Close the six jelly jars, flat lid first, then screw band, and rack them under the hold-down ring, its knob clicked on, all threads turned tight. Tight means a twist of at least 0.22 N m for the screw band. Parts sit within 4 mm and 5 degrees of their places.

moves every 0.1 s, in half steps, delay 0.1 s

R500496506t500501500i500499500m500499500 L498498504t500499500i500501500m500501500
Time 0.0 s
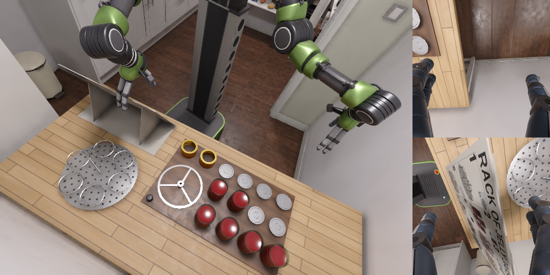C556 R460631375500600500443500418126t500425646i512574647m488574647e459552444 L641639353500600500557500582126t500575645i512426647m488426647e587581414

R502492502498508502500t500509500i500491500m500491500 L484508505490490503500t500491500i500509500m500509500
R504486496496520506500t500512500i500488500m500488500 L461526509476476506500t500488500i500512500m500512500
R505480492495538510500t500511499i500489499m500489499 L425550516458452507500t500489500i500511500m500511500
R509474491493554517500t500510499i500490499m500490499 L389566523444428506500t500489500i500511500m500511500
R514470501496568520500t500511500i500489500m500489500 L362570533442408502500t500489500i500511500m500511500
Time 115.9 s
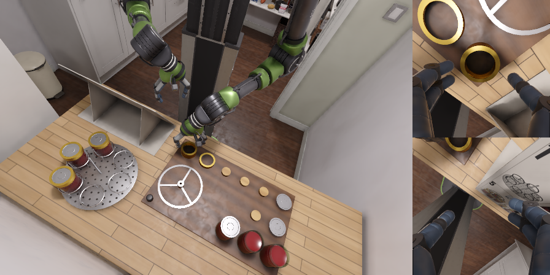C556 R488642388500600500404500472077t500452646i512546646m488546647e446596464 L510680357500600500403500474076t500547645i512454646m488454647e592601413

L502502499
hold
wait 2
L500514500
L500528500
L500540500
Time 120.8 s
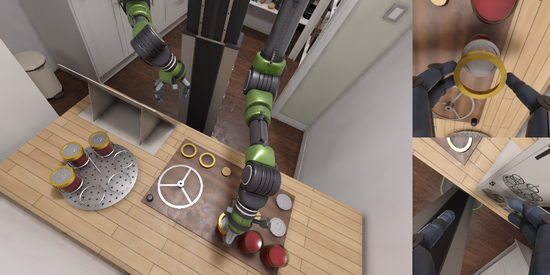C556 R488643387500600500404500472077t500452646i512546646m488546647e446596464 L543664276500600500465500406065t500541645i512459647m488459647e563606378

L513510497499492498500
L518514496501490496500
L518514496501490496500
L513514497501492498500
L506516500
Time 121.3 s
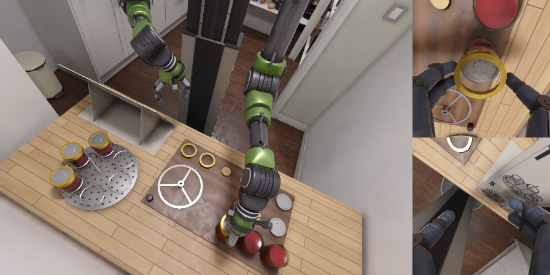C556 R488643387500600500404500472077t500452646i512546646m488546647e446596464 L546667275502600500470501405065t500541645i512459647m488459647e563606377

L501520502
L499522502
L501522502
L501522502500504500500
L501514502500528500500
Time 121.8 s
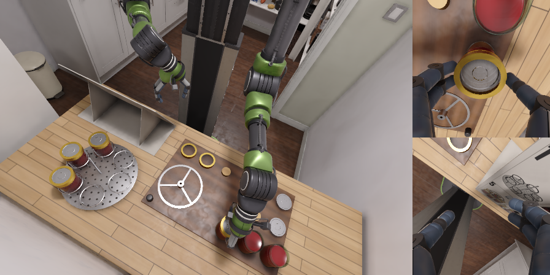C556 R488643387500600500404500472077t500452646i512546646m488546647e446596464 L547671275502600500471501404065t500541645i512459647m488459647e563606376

L499508502500556500500
L499502504500586500500
L499502504500606500500
L499502504500616500500
L499502504500620500500
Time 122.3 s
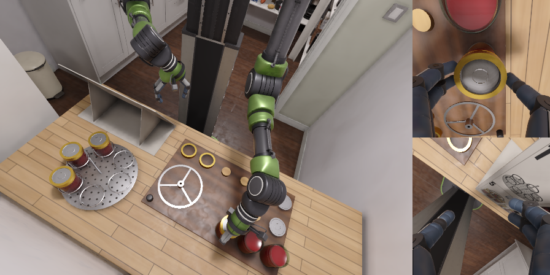C556 R488643387500600500404500472077t500452646i512546646m488546647e446596464 L546672275503600499424502434065t500541645i512459647m488459647e564605372

L501502504499620502500
L501502504501620502500
L501502502502620501500
L501502502502620501500
L501502502502620501500
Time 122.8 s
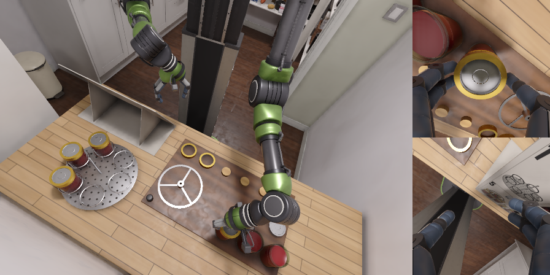C556 R488643387500600500404500472077t500452646i512546646m488546647e446596464 L546672275501600497402501521065t500541645i512459647m488459647e565601359

L501502502502618501500
L501502504502606499500
L501502504502588499500
L501502504502556499500
hold
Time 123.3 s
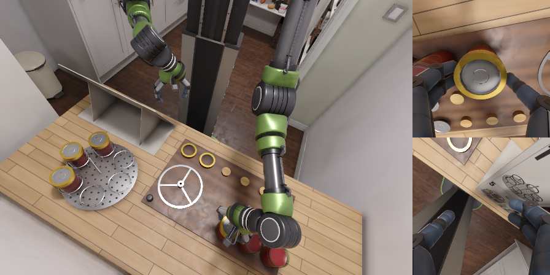C556 R488643387500600500404500472077t500452646i512546646m488546647e446596464 L547672275499600498433501575065t500541645i512459647m488459647e563596347

hold
L499502504500504500500
hold
hold
hold
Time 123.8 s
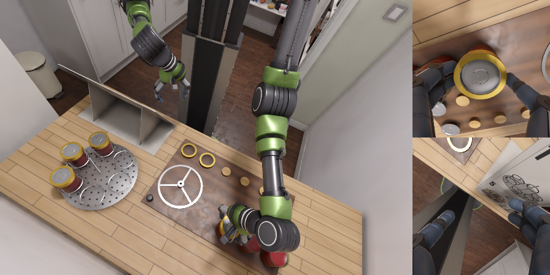C556 R488643387500600500404500472077t500452646i512546646m488546647e446596464 L547672275499600498436501576065t500541645i512459647m488459647e563595347

L500488506500480500500
L499476510500460500500
L496474530500436500500
L491476551500420500500
L484486578500404500500
L480488592500394500500
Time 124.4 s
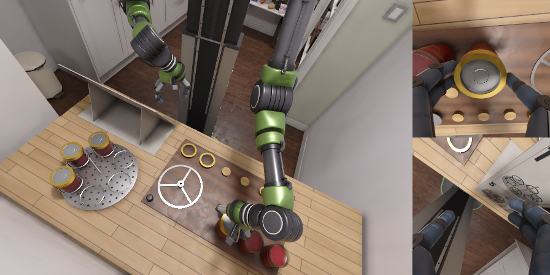C556 R488643387500600500404500472077t500452646i512546646m488546647e446596464 L546669280500600498413501549065t500541645i512459647m488459647e564602361

L480492600499388502500
L479494602498386501500
L479496602498386501500
L479498602499386502500
L478498600499388502500
